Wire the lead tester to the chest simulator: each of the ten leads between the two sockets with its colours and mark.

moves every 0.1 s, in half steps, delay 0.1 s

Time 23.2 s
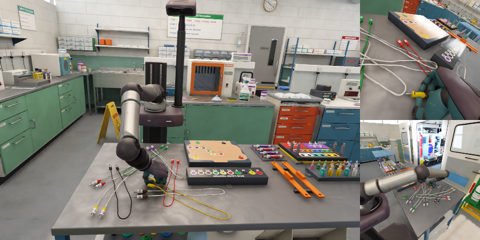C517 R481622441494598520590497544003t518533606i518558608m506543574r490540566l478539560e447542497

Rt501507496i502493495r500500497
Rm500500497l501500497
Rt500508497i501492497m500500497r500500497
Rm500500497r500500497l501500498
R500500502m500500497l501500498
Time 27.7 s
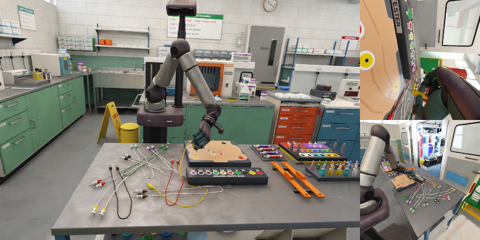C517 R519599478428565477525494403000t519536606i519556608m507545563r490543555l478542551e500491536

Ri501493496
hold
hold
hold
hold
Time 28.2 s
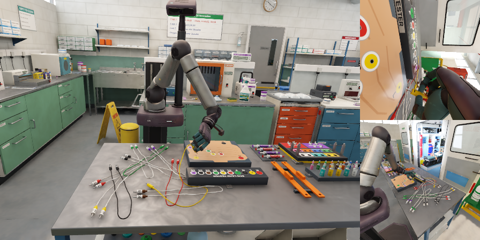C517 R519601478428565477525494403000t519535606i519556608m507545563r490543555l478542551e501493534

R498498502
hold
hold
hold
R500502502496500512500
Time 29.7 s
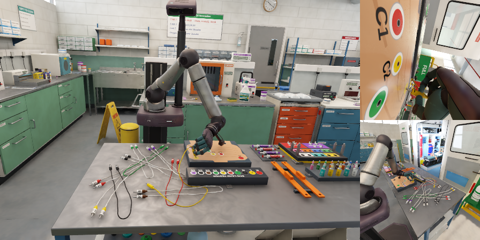C517 R519604478416547474525492404000t519535606i519556608m507545563r490543555l478542551e511502532

hold
hold
hold
hold
hold
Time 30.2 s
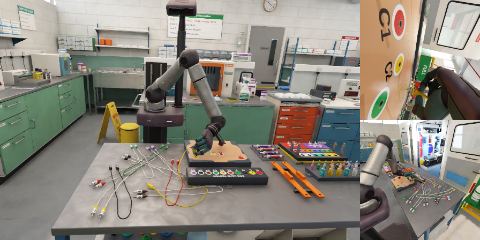C517 R519604478416548474525492404000t519535606i519556608m507545563r490543555l478542551e512503531

R506498504
R512498508
R516500508
R514500508
R508502506t501507496
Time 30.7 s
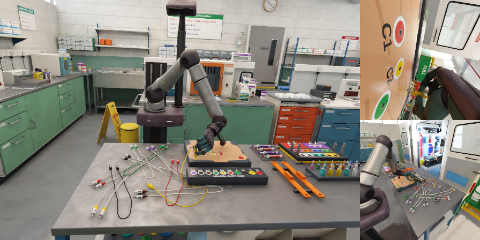C517 R521604479416548474525492404000t518535606i519556608m507545563r490543555l478542551e512503532

R504502504t501509495i501491495
R500502502t502511494i502490494
Rt502512493i502488493
Rt502514492i501487491
Rt503515491i500485489
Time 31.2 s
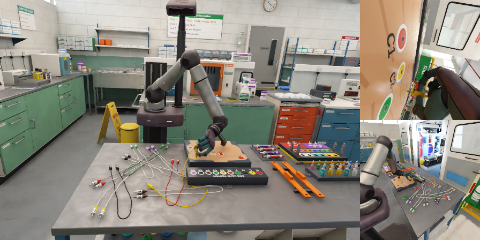C517 R522605479416548474525492404000t518536606i520556609m507545563r490543555l478542551e513504532

Rt503511494i501489493
Rt503509495i501491494
Rt503511494i502490494
Rt503512493i502489493
Rt503514492i503488492
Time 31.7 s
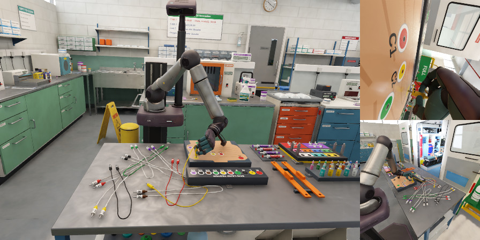C517 R522605479416548474525492404000t518535606i519556608m507545563r490543555l478542551e513504532

Rt503515491i502486490
Rt503514492i502486491
Ri503487492
Rt503515491i503486491
hold
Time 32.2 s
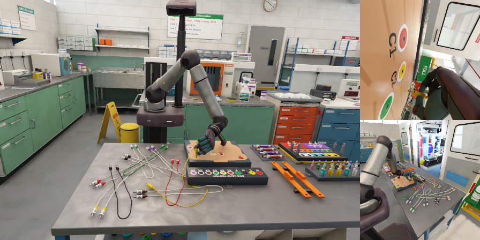C517 R522605479416548474525492404000t518535606i519556608m507545563r490543555l478542551e513504532

hold
hold
R498502502t504521486i505481486r500500501
R498504502t504524484i505479484
R498508502t505525483i506478483
R498512502500500496500
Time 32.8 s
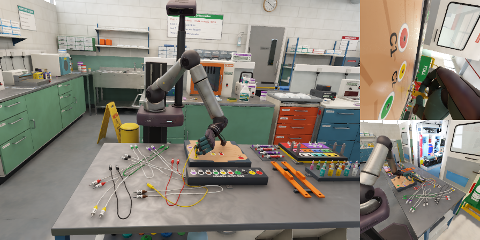C517 R522605479416548474525492404000t518536606i519556608m507545563r490543556l478542551e513504532

R498514504502500492500r500500499
R496516504502500490500
R496518504502500488500
R498522504
R498524504
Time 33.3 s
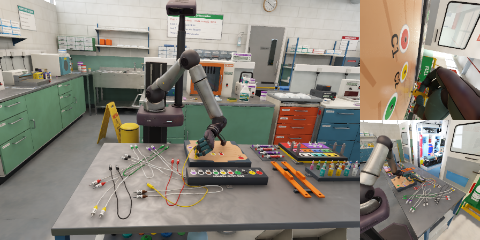C517 R522607479419552474525491404000t517536606i518556609m507545563r490543556l478542551e512503531

Rt505523484i506477482
R496514504502500500500
hold
hold
R496506502t504522485i505478483
R496500500t504518489i504481487
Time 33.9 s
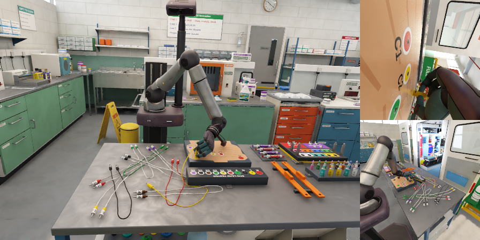C517 R522608479420554474525491403000t516536606i518556609m507545563r490543556l478542551e512504530

R496494500t503514492i503485490m500500499l500501499
R496490500t502510495i502489493
Rt501508496i501491495
Rt501506497i501493496
R496494502t500506497i501494497m500500501
Rt500505497i501495497l500499501
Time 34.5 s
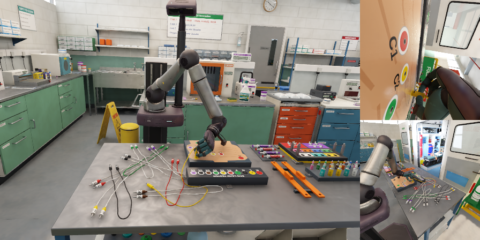C517 R523608479419554475525492403000t518535606i518556609m507545562r490543555l478542550e512503531

hold
Rt500503498i501496498r500500501
R498492502t500501499i500498499r500500501l500501500
R502488502t500499500i500501500r500500499l500501499
R514472508t500497501i500503500r500500499
R524456512500496498500t499495501i499505500
R522436516506482494500t499492501i499510499m500499505r500498504l500500501
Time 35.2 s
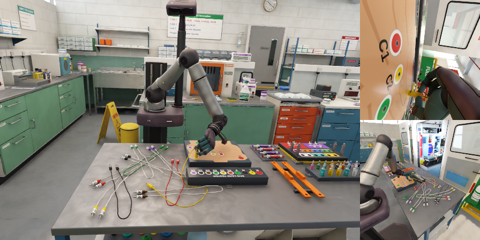C517 R525603480420554474525492404005t518532607i518559609m507545563r490543555l477542550e511501533

R508424520514466490500t499496500i499507499m500498507l501498503
R484430524520452486500t500499499m500498507r500498507l501498504
R464446528524444484500m500500506r500499504l501498506
R454468529526442484500m500500505l501499503
R452480527526444488500r500500502
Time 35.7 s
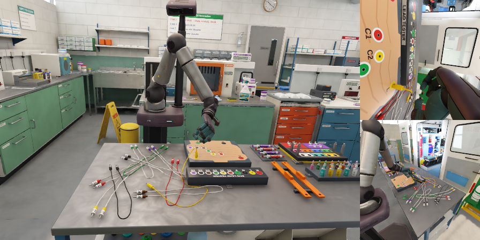C517 R523591483435564459553500415011t517528606i517566608m507543571r490541562l478540555e495485542

R456488525526446490500l500500502
R458492523526450492500r500500502
R460494520526452496500r500500502
R462494520526452498500r500500502l500500502
R462496520526450498500r500500502
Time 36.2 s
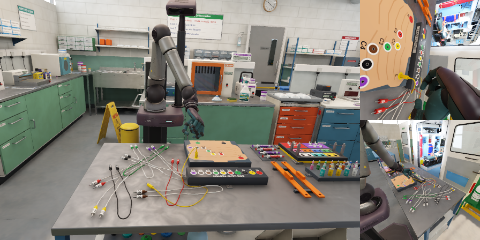C517 R515589487457576452582511444011t518528606i517566608m507543574r490540565l478540558e474474558

R462496520526450500500
R462498518524454502500l501499501
R464498518522456502500e468498508
R462498518522454504500e470500498
R456498521526448506500e476502492
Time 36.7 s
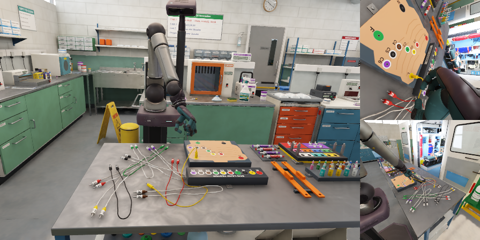C517 R508589491474585454596519481011t518528606i517566608m507543574r490540566l479539560e466471568

R452500523528442508500
R444502525532438510500
R440502527534436512500
R436504527538438512500
R432508529542442513500
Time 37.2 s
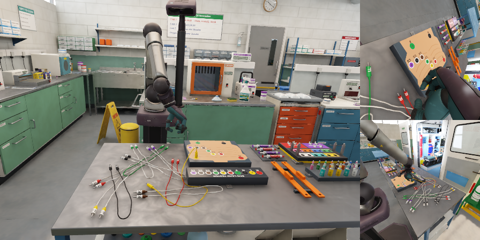C517 R497589496486593465592525531011t518528606i517566608m507543574r490540566l479539560e462472564

R428516531548446513500
R424524533554452515500
R424534533558458517500
R426550531560464519500
R432566529558468519500
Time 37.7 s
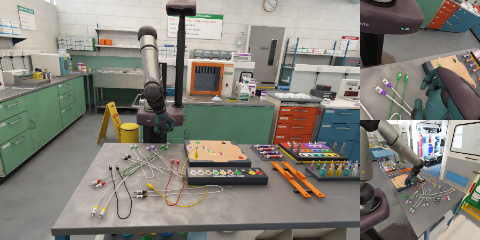C517 R479595505482598501567512573011t518528606i517566608m507543574r490540566l479539560e457480542

R442578525550474517500
R456580521538480516500
R474570514524488510500
R486556510512494506500
R494534506
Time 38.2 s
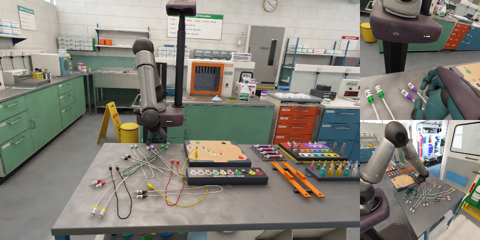C517 R469611509470592524555496583011t518528606i517566608m507543574r490540566l479539560e457495521

hold
hold
hold
R484504520500506500500
R471512540500512500500e490494508
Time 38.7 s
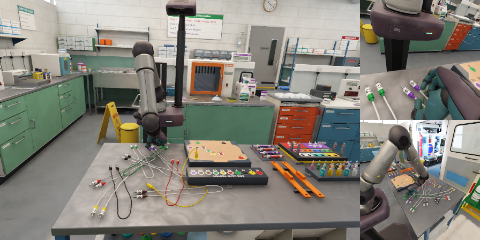C517 R469613510470592525556496583011t518528606i517566608m507543574r490540566l479539560e456496520

R459520557500518500500
R459526559500520500500
R465532548500518500500
R474534534500512500500
R488526518500506500500
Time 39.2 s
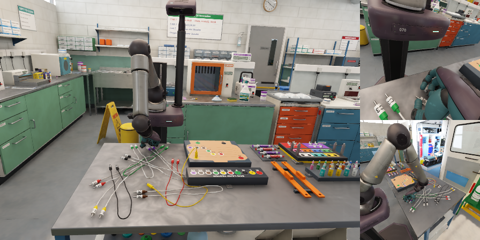C517 R461619520473592528566496575011t518528606i517566608m507543574r490540566l479539560e452495522

R498516504
R506506490
R514502482
R518504476
R520504476
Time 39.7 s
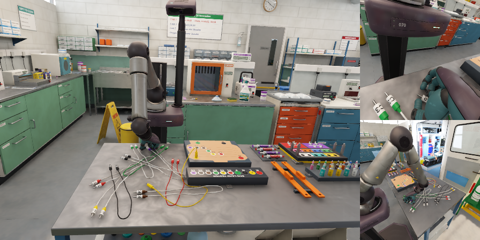C517 R462621519473592529567496574011t518528606i518566608m507543574r490540566l479539560e451497519

R518506476
R516508478r499500500
R512508484
Ri499500501
R502506496498502502500
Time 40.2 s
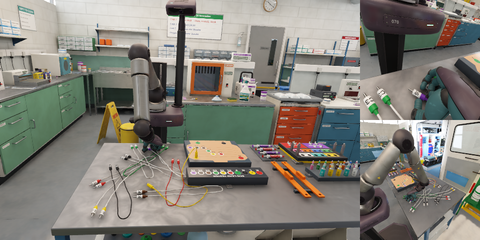C517 R465622515474592530566495575011t518528606i518565607m507543574r490540566l479539560e452499517

hold
hold
Rt500505500i499496501
Ri500496501r501500500
hold
Rt500502500i500495500
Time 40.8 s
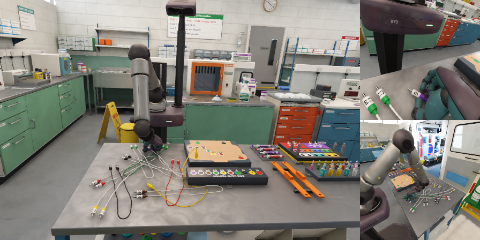C517 R466622515474592530567495574006t518532606i518563608m507543574r490540566l479539560e452500517

hold
Rt500501500i500495500
Rt500502500i500495500
Rt500502500i500495500
Rt500503500i500495500
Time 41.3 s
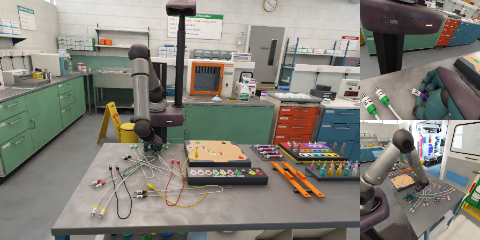C517 R466622515474592530567495574002t518534606i519560608m507543574r491540566l479539560e453500517

Ri500495500
Rt500500499i500499499
Rt501503497i501496497m500500498r500500498l500500498
Rt501507495i501493495m500500497r500500497l501500497
Rt501508495m500500497
